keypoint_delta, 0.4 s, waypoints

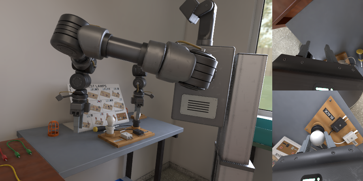R 31 300 1138, 0 100 0, 20 0 -98, 43. L -232 287 789, 0 100 0, -3 0 100, 50. Base. Camera 403, 1 12 99, 100 -9 0

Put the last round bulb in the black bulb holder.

R500500499514500497486500504 L500500500500500500500500500 B500500500
